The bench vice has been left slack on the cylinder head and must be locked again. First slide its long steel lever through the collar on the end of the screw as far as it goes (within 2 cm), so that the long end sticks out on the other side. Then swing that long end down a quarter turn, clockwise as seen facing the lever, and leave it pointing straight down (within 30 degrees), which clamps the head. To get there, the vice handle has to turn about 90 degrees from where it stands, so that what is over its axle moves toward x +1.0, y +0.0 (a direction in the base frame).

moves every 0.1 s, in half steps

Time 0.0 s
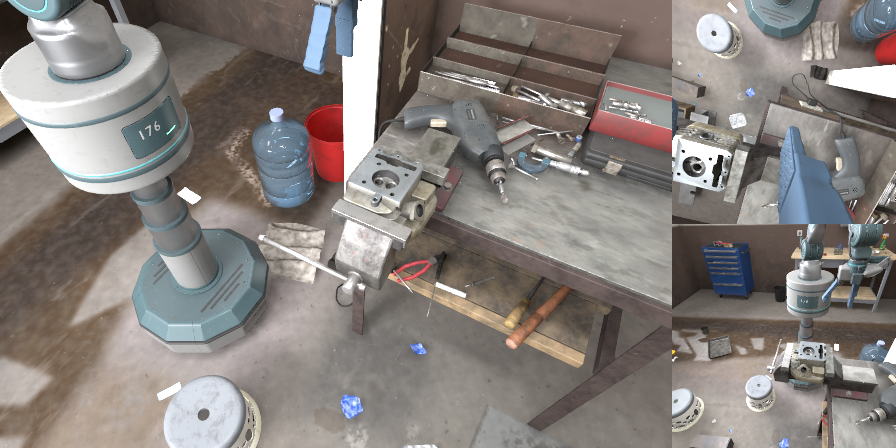C551 R501600431500600500551500586090e419488449

R496498500500500500497
R491500493500500498500
R479504484502500496489
R461508466507502491500
R443516448509502487491
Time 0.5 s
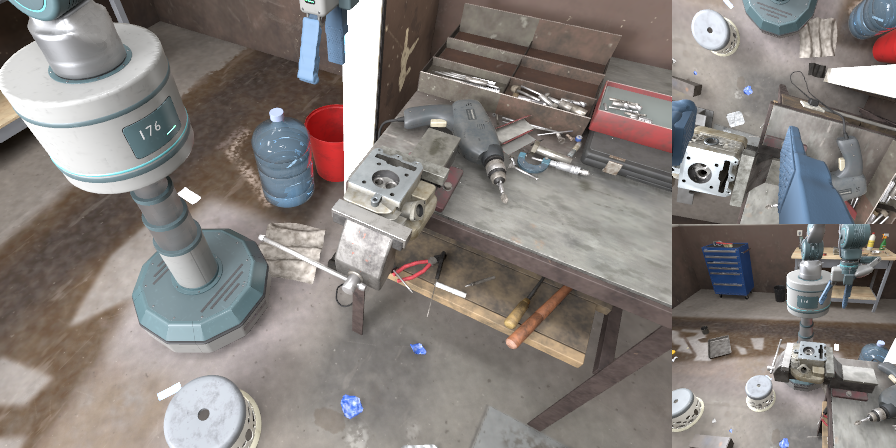C551 R496602426505600503552495585074e416486447

R430522437510502483500
R426524435510502483491
R426526435510502483500
R428528433510502483491
R428528433510502483500
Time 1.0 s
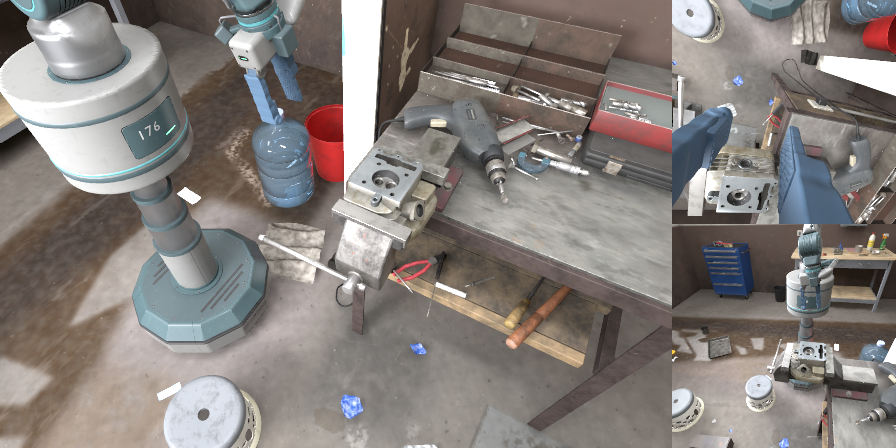C551 R478609410520597511551480583051e404482437

R430528437510502483500
R432530439510502483500
R434532439510500483500
R434538437510500483500
R434542437510502483500
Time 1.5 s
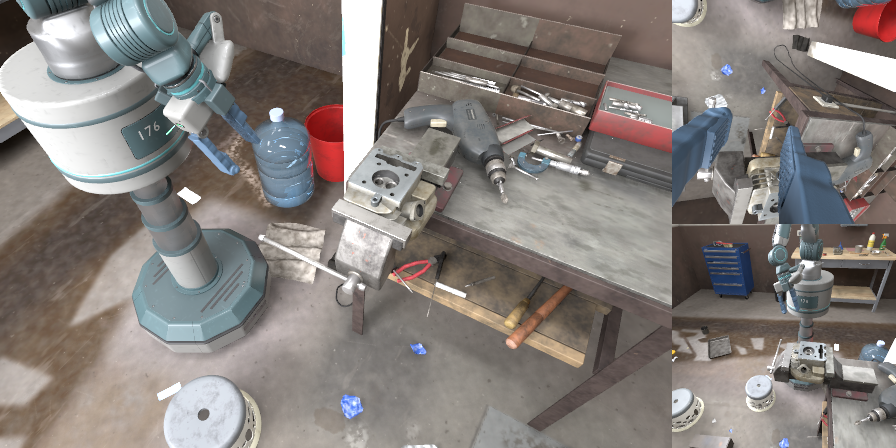C551 R460619392536591521548463580051e397484422

R438548440507502489500
R441556444
R456558458
R476550478
R491530493
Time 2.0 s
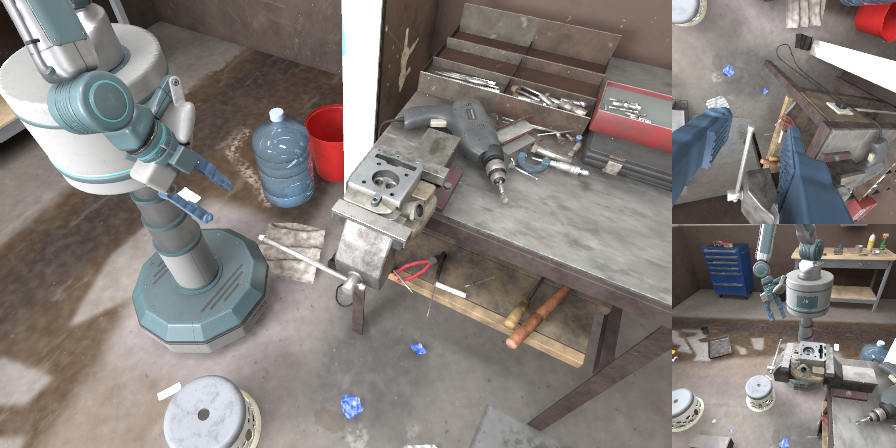C551 R446635378541588524546457578051e395494404

R498510500
R500500504498500500500
hold
hold
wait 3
R499494506
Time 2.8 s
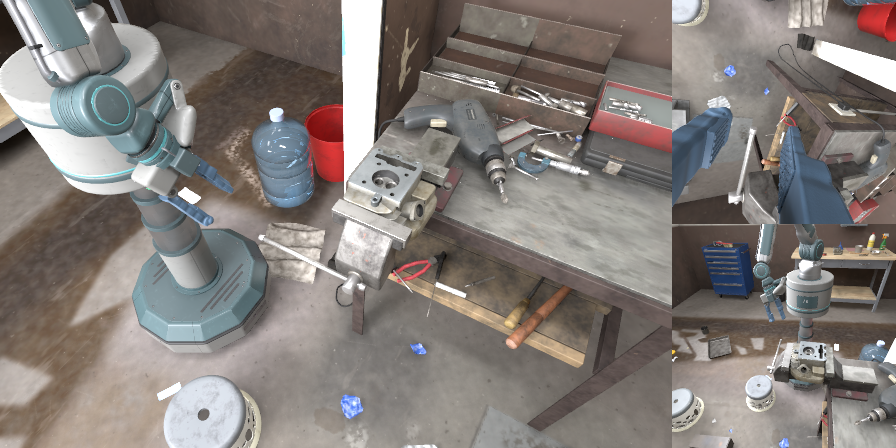C551 R446635378541588523546458578051e396495404

hold
hold
hold
R498500502
R498508502e502512498
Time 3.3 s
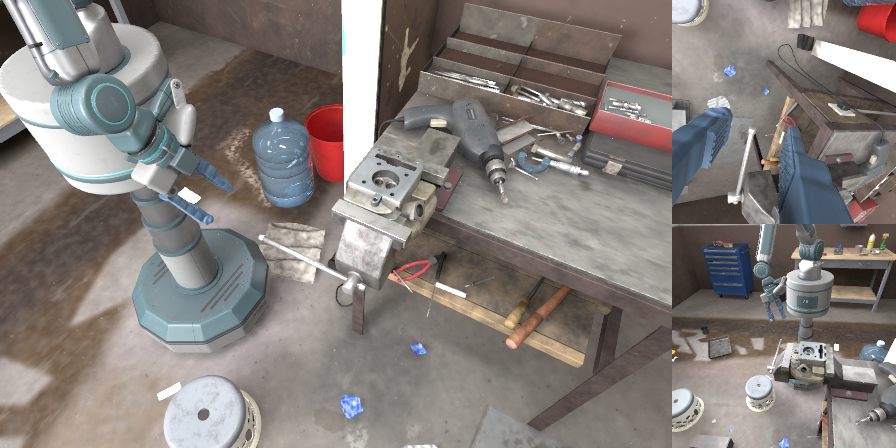C551 R446635379541588523546458578051e396494404

R500524502e502528500
R500538504e502542498
R500546504e504548496
R500546504e505548494
R500542502e502544496
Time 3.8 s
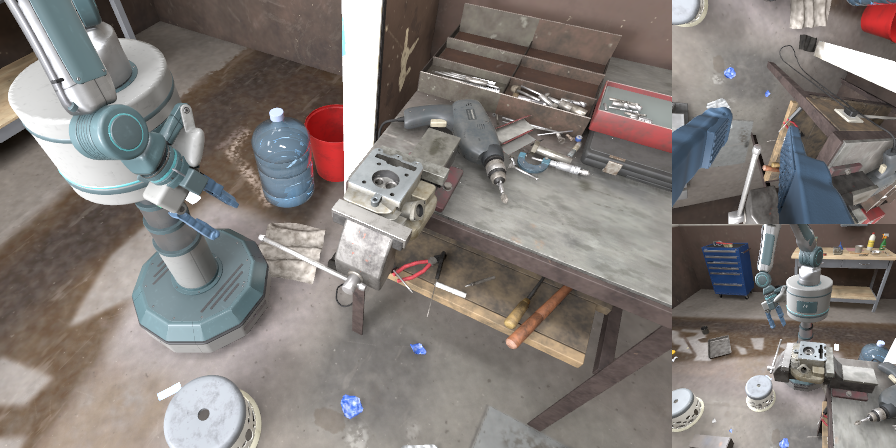C551 R446647379541588523546458578051e396505403

R498528502e498536504
Re497520506
hold
hold
hold
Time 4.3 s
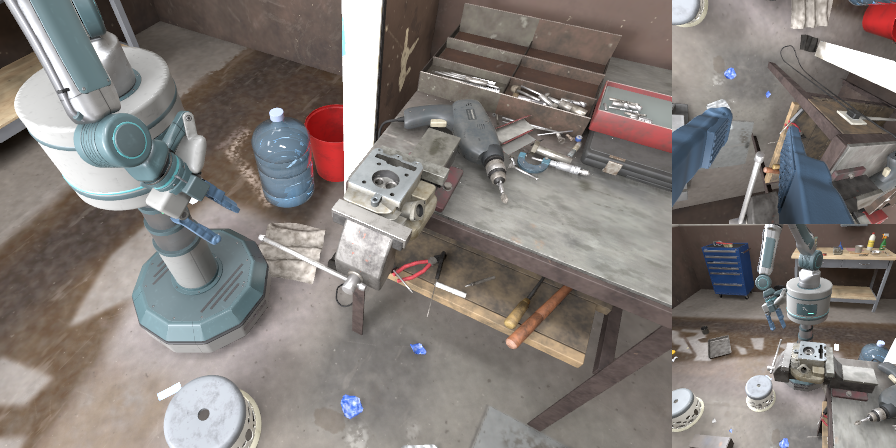C551 R446650379541588523546458578051e395509404

hold
R500518502498500500460
R502538498496502498460
R511556491494504497460
R520562484494504497460
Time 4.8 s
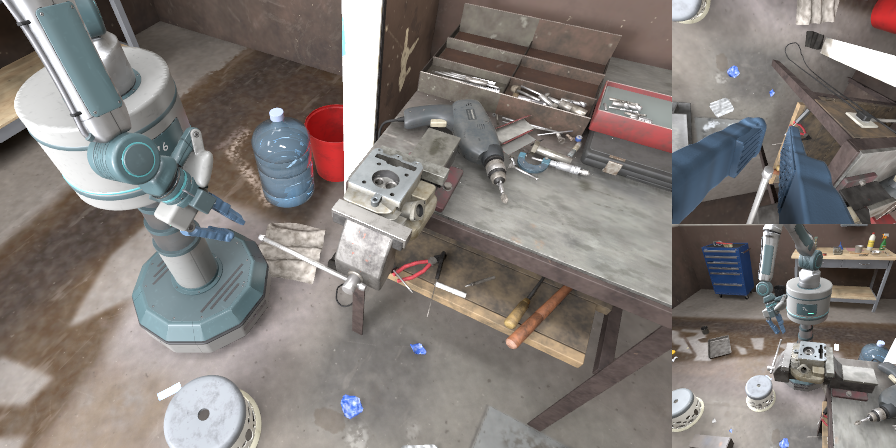C551 R447657378542588521547459578020e399514400

R528548481494502497480
R534524479494502497500
R534506479
R536500481
R549498475498500498500
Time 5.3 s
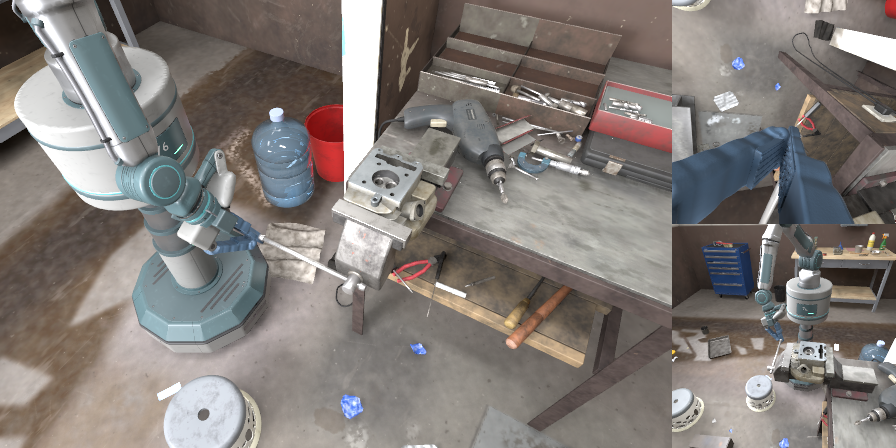C551 R457665371544588518547461579000e405522395

R562498466
R568496462496502498500
R568498462494504495500
R568496462495504493500
R568498460495504493500
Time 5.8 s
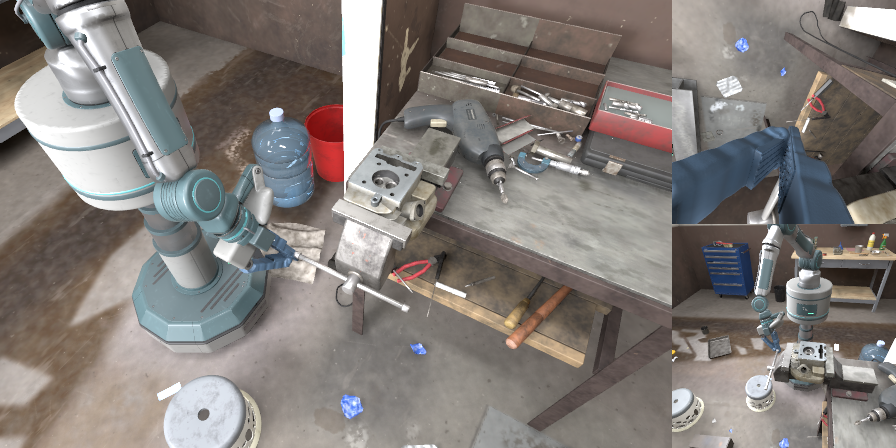C551 R476665360547587514547462579000e412528394

R570496461495502493500
R568496462494502495500
R562498466494502495500
R553498471
R538496480498502498500
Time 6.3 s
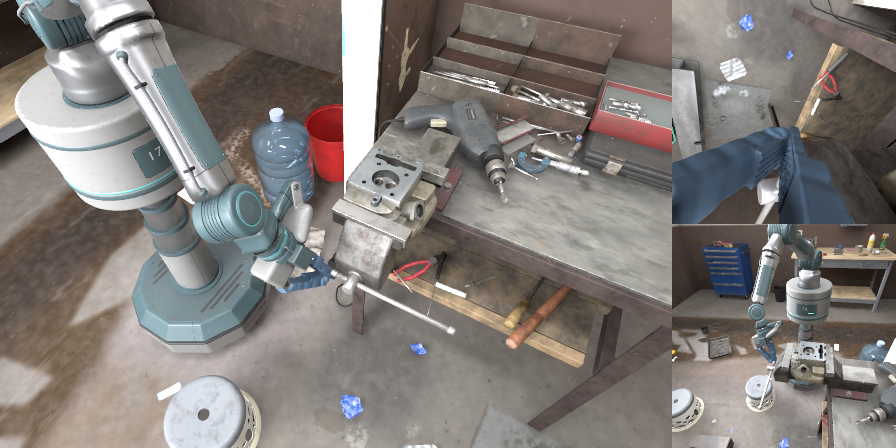C551 R493665350550586510547463580000e419537392

R523496486
R511496495
hold
hold
hold
hold
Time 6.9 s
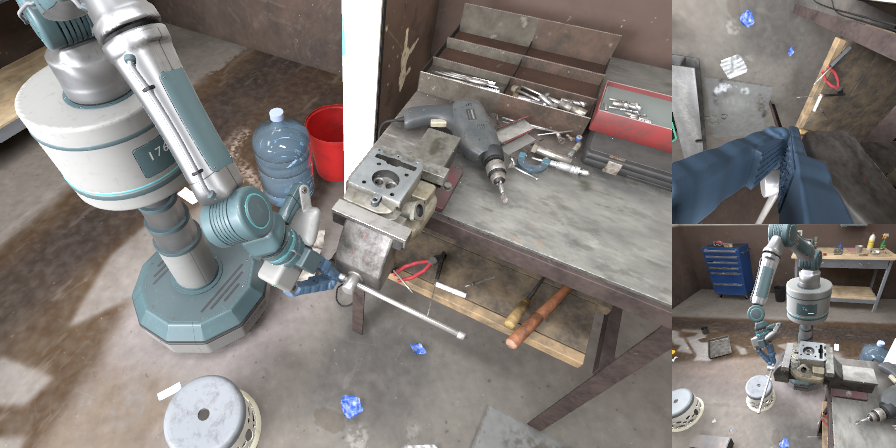C551 R495665348550586510548463580000e420539392

hold
R498498502
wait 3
R490484501500500496500
R484466498503500492500
R485436490507498487500
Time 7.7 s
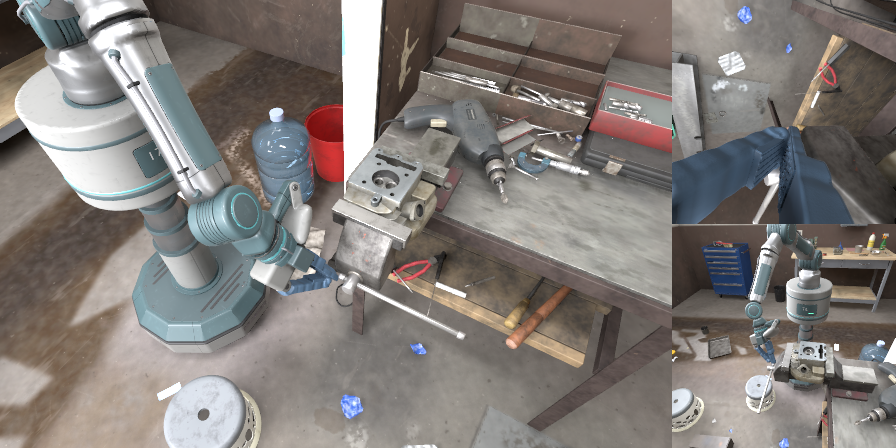C551 R493662348553584511547461579000e418537392

R498414482508498481500
R527416470510498479500
R562428466510498477500
R586452462510498477500
R598472463510498477500
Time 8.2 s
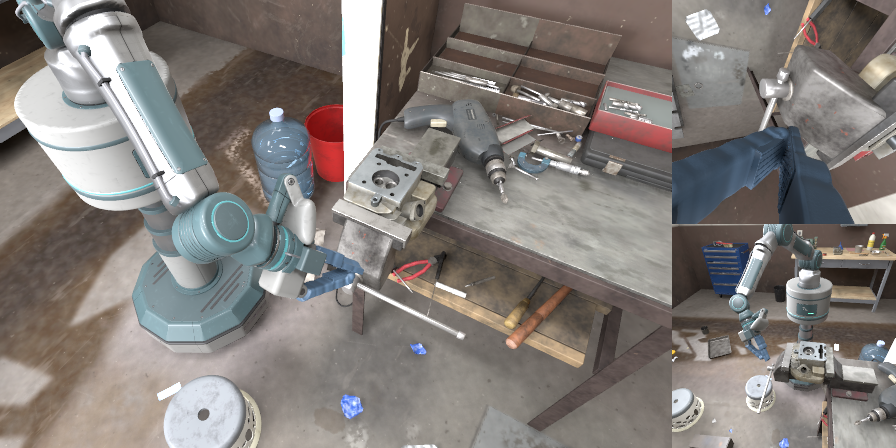C551 R504643339567571519536446576000e415538388

R598500467510498477500
R591524475510498477500
R566540484508500479500
R539548494506502482500
R518546498507504489500
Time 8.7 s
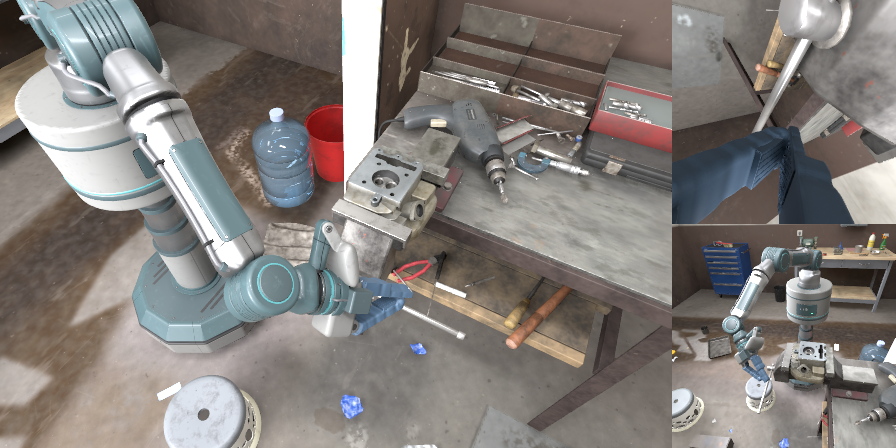C551 R524652332579556526524434571000e423565382

R512546499513506493500
R508552501521510494500
R502564502529512495500
R491566507533512495500
R483566512535510495500
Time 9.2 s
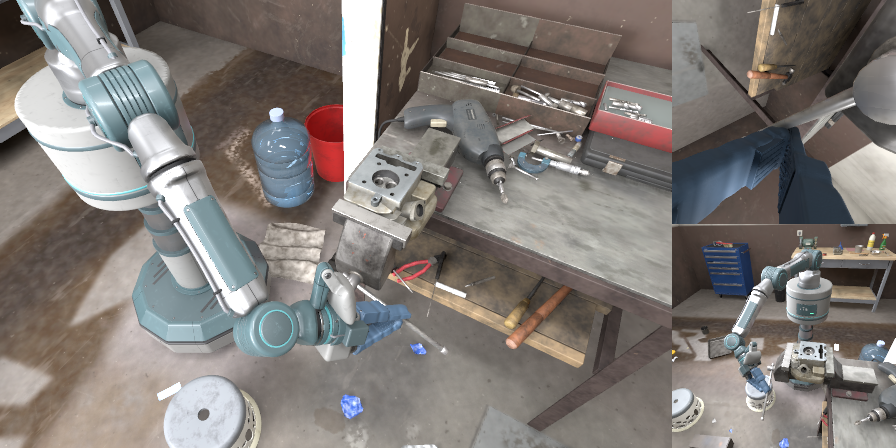C551 R525668332584545531526418551000e422586379

R472560517535510495500
R466556523533508495500
R459546530532506497500
R455540534532504499500
R459528532526502499500
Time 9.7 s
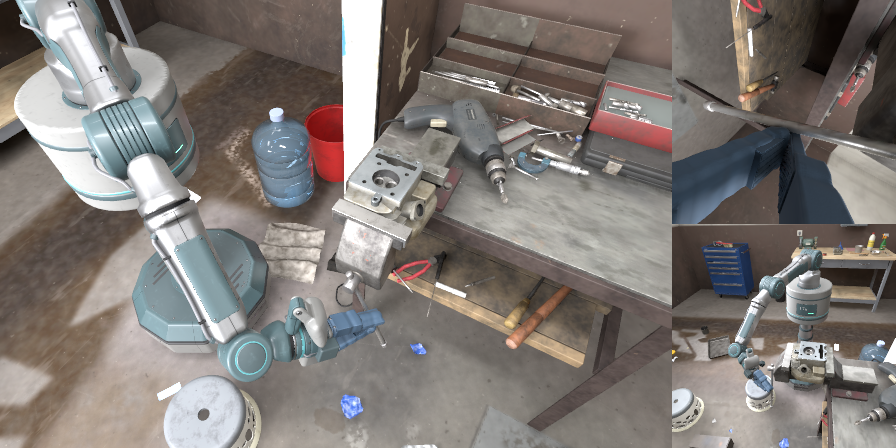C551 R514681338587532537525406521000e418600376

R465518527520502500500
R474510524516500500500
R480504520512500499500
R491502513506500501500
hold
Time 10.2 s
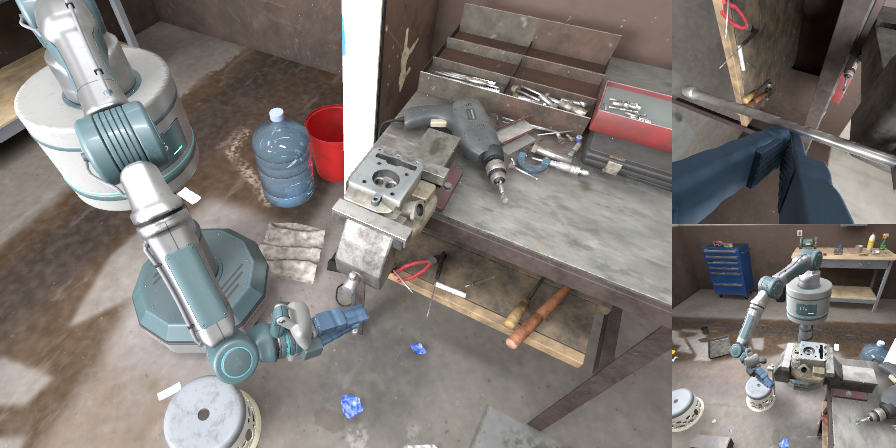C551 R509683341588527540525404510000e415600375

R501498508
hold
hold
R491490489
R477482470498498500513
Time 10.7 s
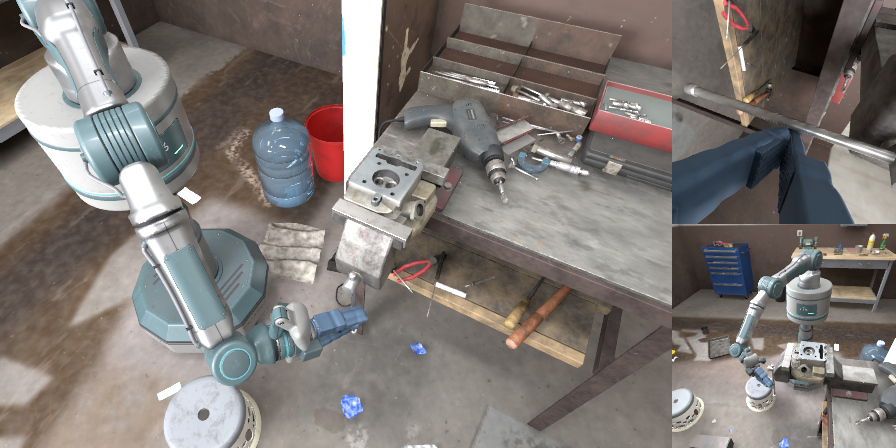C551 R507683339587527540525404510000e415601375

R452470453
R430464453500500500540
R419458460500500500540
R425458469500500500540
R442468480500500500540
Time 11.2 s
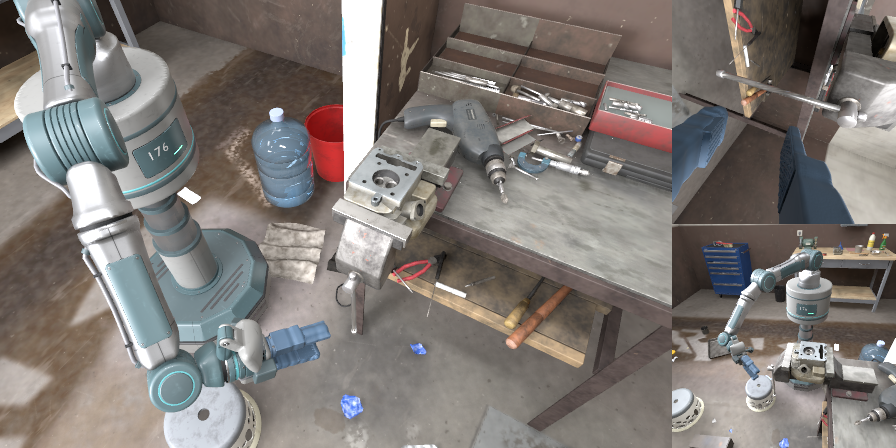C551 R491674328588527540525404510055e404593368

R463478490
R482488496
R494494501
hold
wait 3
R500494504
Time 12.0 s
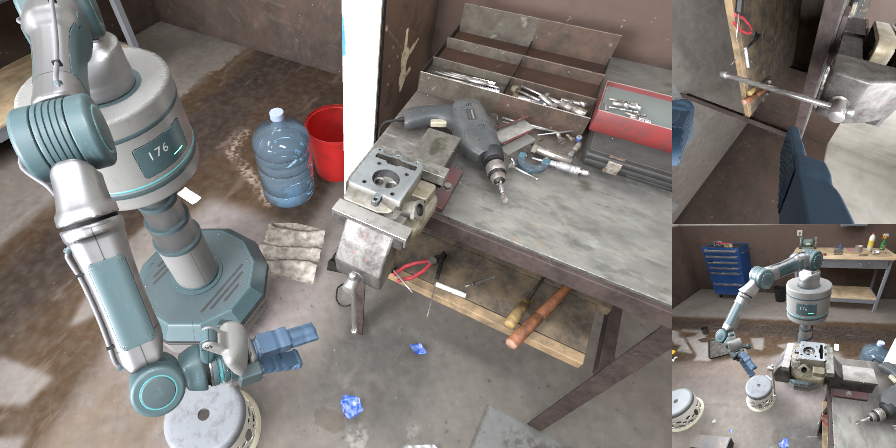C551 R485672327588527540525404510080e401591367

hold
hold
hold
hold
hold
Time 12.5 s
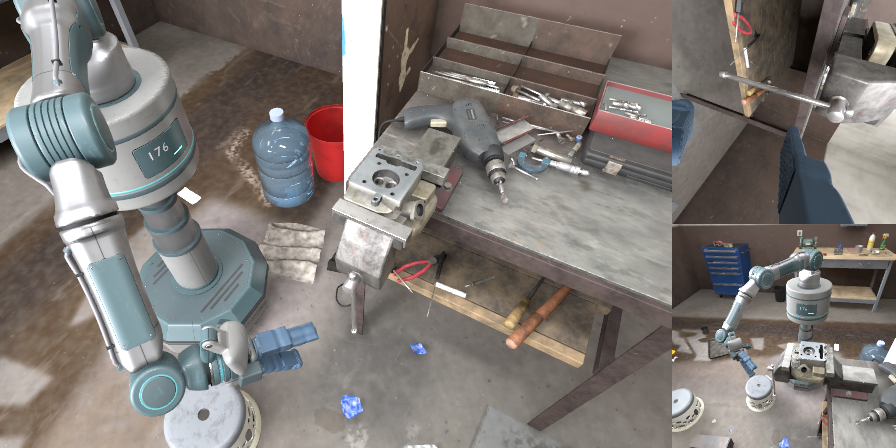C551 R486671327588527540525404510080e401590367

hold
hold
hold
hold
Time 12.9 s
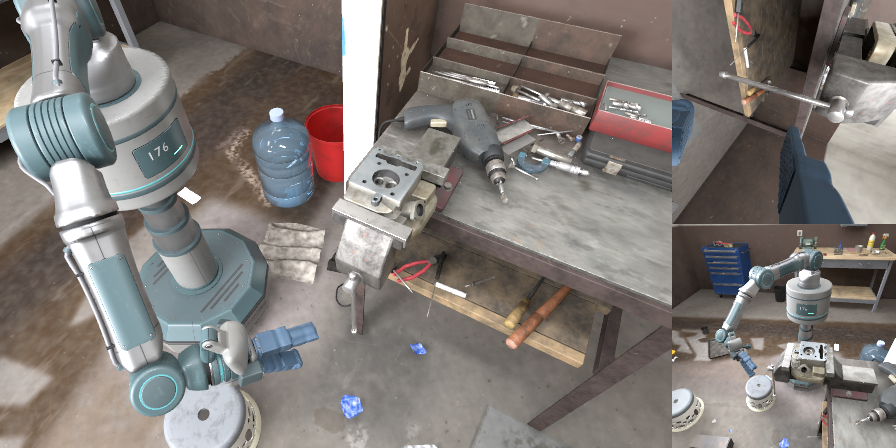C551 R486671327588527540525404510080e401590367

hold
hold
hold
hold
hold
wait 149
done
